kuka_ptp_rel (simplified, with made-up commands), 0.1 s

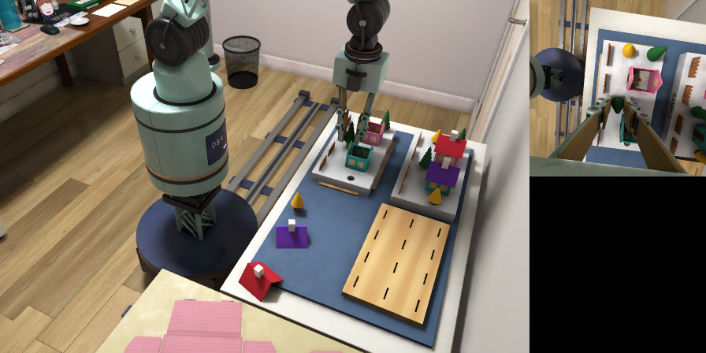R joints -2 26 133 1 21 -89, 564 24 884, 0 0 -100, 100 1 0, 30. Torso joints 51. Camera 808 -1013 1629, -33 68 -66, 90 44 0

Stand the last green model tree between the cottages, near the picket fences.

PTP_REL {A1 0.00, A2 0.21, A3 0.03, A4 0.02, A5 -0.23, A6 -0.02}
GRIP(27.7)
